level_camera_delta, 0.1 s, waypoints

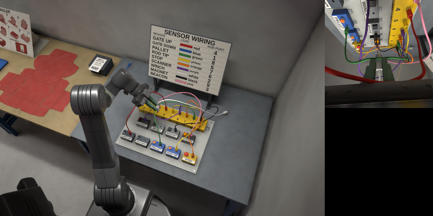R -102 1077 709, 64 72 -27, 38 1 93, 13. Base. Camera 2116, -5 84 54, 100 6 0

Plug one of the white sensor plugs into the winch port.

R500566492501501500487 B500500500
